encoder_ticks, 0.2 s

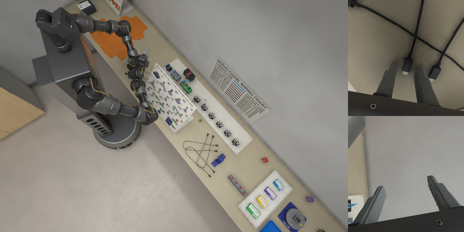R joints 45 24 -87 120 24 -39 -47, 494 73 1170, 65 75 -13, 14 5 99, 72. L joints 61 10 -123 87 -51 -26 -124, 368 111 796, 0 0 -100, 94 -35 0, 30. Torso joints 929. Base. Camera 262 -772 2284, 18 27 -94, 91 -40 6
2563,2321,1061,3410,2320,1600,1510,72,2747,2166,652,3040,1472,1749,632,30,929,0,0,2048

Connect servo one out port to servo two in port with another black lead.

2563,2321,1061,3409,2319,1601,1511,72,2742,2165,650,3029,1480,1750,624,30,929,0,0,2048
